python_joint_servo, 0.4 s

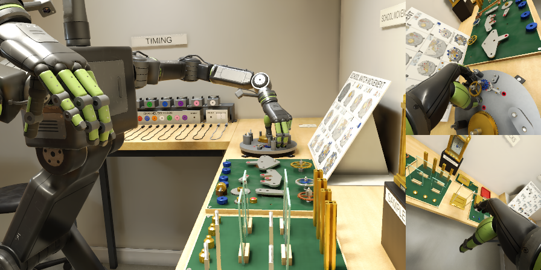R joints -16 79 58 115 86 -97 16, 349 -457 254, 0 0 -100, 100 0 0, 96, tips 15 -12 123, 21 106 124, 4 106 125, -13 107 122, -28 104 102. L joints 78 82 -90 89 120 -51 -55, 453 425 30, 2 -3 -100, -68 74 -3, 42, tips 15 -18 124, 24 -75 125, 6 -76 126, -10 -42 57, -22 -41 53. Torso joints 429. Base. Camera 683 -835 344, -36 91 -21, 93 35 -5
right.servo_j([-0.271, 1.379, 1.012, 2.015, 1.503, -1.698, 0.283])
right.gripper.move(0.096)
right.move_thumb(0.015, -0.012, 0.123)
right.move_index(0.021, 0.106, 0.124)
right.move_middle(0.004, 0.106, 0.125)
right.move_ring(-0.013, 0.107, 0.122)
right.move_little(-0.028, 0.104, 0.102)
left.servo_j([1.360, 1.435, -1.569, 1.550, 2.101, -0.893, -0.959])
left.gripper.move(0.042)
left.move_thumb(0.015, -0.018, 0.124)
left.move_index(0.024, -0.075, 0.125)
left.move_middle(0.006, -0.076, 0.126)
left.move_ring(-0.010, -0.042, 0.057)
left.move_little(-0.022, -0.041, 0.053)
torso.move(0.429)
base.move(0.000, 0.000, 0.000)

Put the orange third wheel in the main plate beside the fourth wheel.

left.servo_j([1.404, 1.447, -1.528, 1.565, 2.073, -0.965, -0.904])
left.gripper.move(0.043)
left.move_ring(-0.010, -0.040, 0.064)
left.move_little(-0.021, -0.040, 0.058)
